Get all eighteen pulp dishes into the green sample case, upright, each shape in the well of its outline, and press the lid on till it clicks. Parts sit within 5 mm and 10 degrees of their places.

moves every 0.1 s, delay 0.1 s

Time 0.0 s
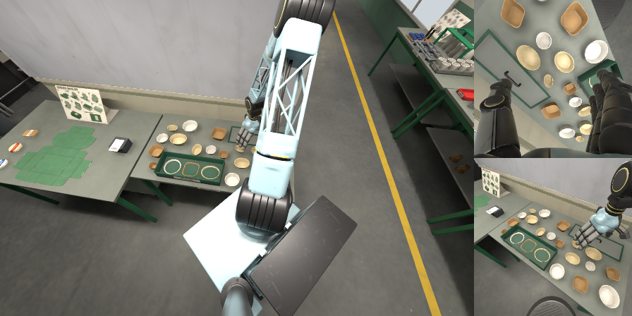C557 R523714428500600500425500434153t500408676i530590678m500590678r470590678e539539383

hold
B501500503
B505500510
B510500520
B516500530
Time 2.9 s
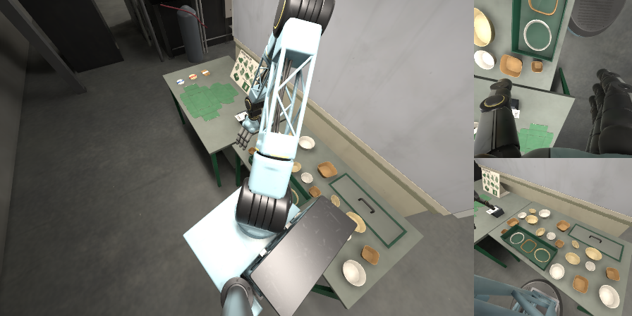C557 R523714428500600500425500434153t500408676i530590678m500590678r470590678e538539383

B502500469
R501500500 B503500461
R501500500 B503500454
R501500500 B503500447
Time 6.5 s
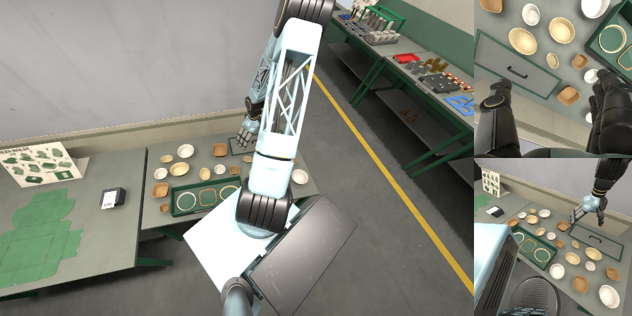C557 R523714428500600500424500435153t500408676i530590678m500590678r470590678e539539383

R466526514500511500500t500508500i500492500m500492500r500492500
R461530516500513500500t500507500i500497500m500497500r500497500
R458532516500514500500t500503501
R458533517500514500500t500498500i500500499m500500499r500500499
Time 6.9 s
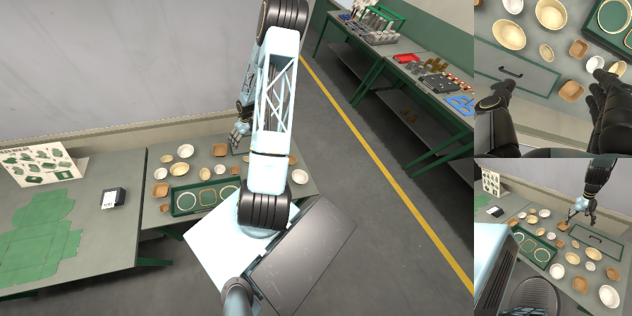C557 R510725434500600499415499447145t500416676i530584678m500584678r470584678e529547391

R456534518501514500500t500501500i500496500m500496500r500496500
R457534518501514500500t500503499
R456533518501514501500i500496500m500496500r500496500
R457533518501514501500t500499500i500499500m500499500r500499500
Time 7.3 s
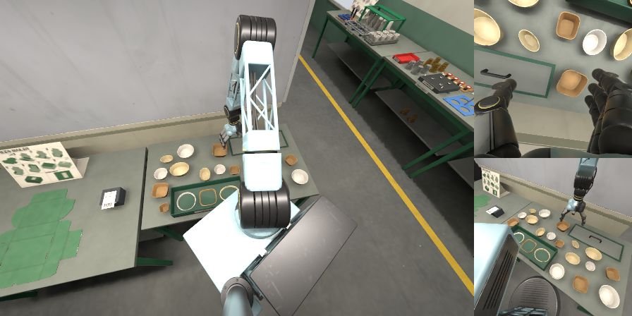C557 R492739441500600499406499466141t500417676i530581678m500581678r470581678e513560400

R457534518501514500500t500502500i500498500m500498500r500498500
R457534517501514500500t500499500r500500499
R459533516501513500500t500501500i500499500m500499500r500499500
R465531514501512501500t500503500i500498500m500498500r500498500
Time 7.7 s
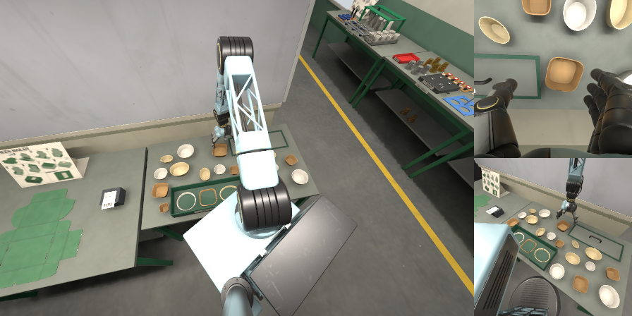C557 R475753448499600499401499486138t500418676i530578678m500578678r470579678e498576405

R474528511501510501500t500501500i500501500m500501500r500500501
R483523507501507501500r500501500
R491513504501504500500r500501500
hold
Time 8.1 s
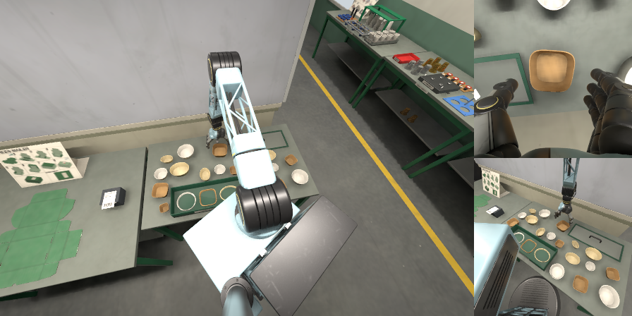C557 R465764452499600500400499498137t500419677i530579678m500579678r470579678e488589407

R500500500
hold
hold
hold
R502514499t500502500i500499500m500499500r500499500
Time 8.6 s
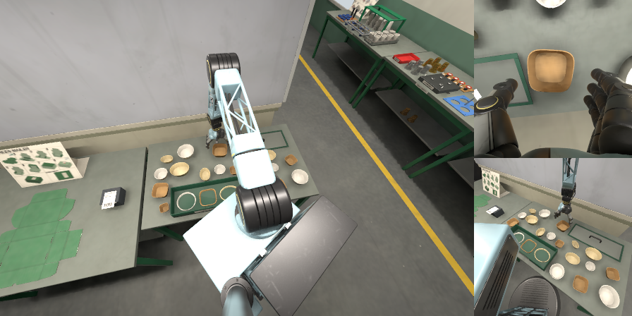C557 R464764453499600500400499499138t500418677i530579678m500579678r470579678e486590407

R504528498t500505500i500496500m500496500r500496500
R504535498499500500500
R502530500t500503499i500496500m500496500r500496500
R501523500t500502499i500496500m500496500r500496500
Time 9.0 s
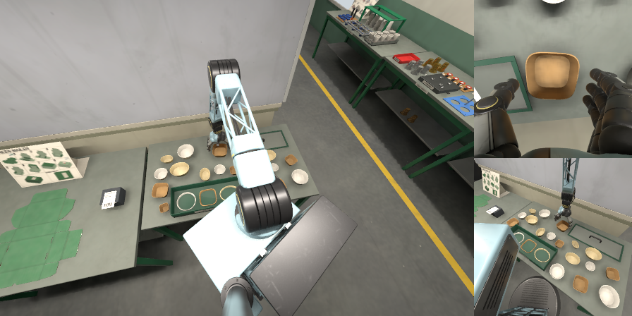C557 R466773452499600500400499499131t500422677i530576678m500576678r470576678e487598409

R500517499i500496500m500496500r500496500
R500509499t500502500i500496500m500496500r500496500
R500503500t500503500i500496500m500496500r500495500
Rt500504500i500496500m500496500r500495500
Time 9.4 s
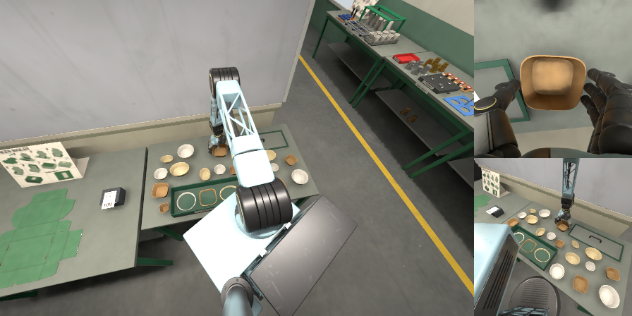C557 R466781452499600499400499499124t500424676i530572678m500572678r470571678e487605410

Ri500496500m500496500r500495500
Rt500504500i500495500m500495500r500495500
Rt500503500i500495500m500495500r500495500
Rt500499500i500495500m500501500r500495500
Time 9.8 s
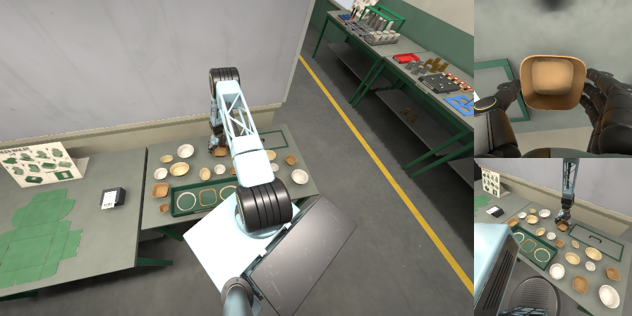C557 R466781452499600500400499499116t500428676i530567678m500568678r470566678e487605410

Ri500495500m500501500r500501500
Rt500502500i500499500m500499500r500499500
Rt500507501m500496500r500498500
Rt500509501i500499500m500495500r500496500
Ri500498500
Rt500508501i500496501m500495501r500495501
hold
Ri500496500
Rm500496500r500496500
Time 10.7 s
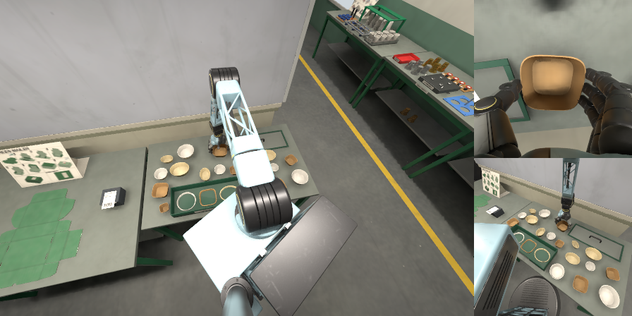C557 R466780452499600500400499499113t500429676i530564678m500565678r470563678e486605411

R500498500
R500490500
R500479499
R500465498
R499458495
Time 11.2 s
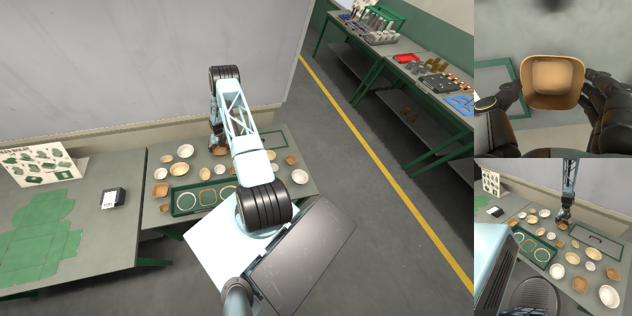C557 R466777452499600500400499499112t500429676i530563678m500565678r470563678e487601410

R497456485
R495461471499499500500
R493474457499498500500
R492487449500497500500
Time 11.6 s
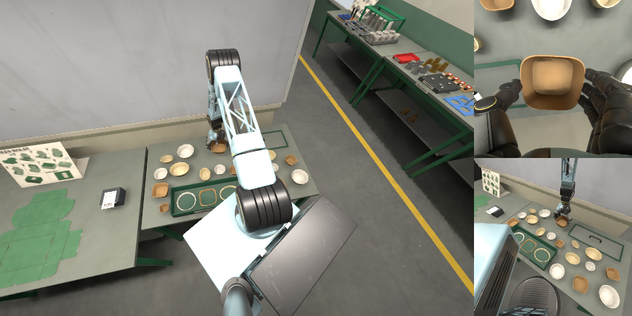C557 R465760446498600500400499499112t500429676i530563678m500565678r470563678e486584406

R491497446500497500500
R490499445499497500500
R490500445499497500500
R491500445499497500500
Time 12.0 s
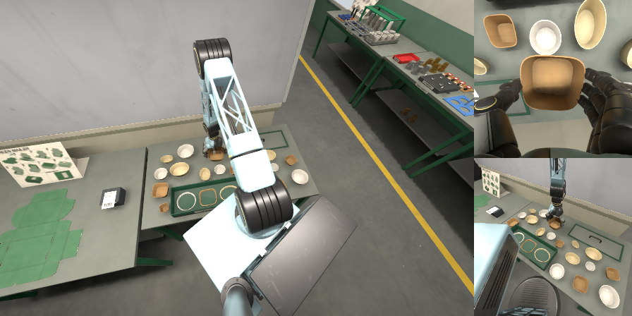C557 R461756425498600500400498495112t500429676i530563678m500565678r470563678e478575400

R491500445499497499500
R491500445499497499500
R491501445499497500500
R491500446500497500500
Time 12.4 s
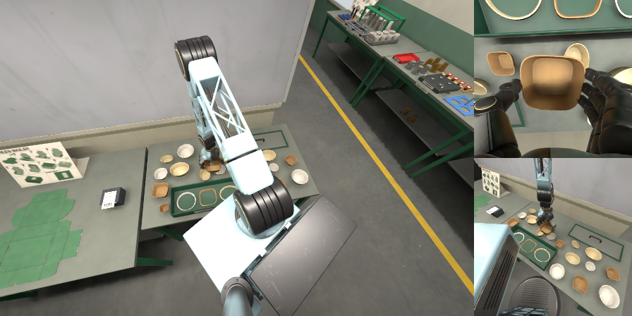C557 R457756402498600500400498490112t500429676i530563678m500565678r470563678e465572393

R491500445500496500500
R490500444e465501477
R491501445499497500500e466503477
R491501447499497500500e466504476
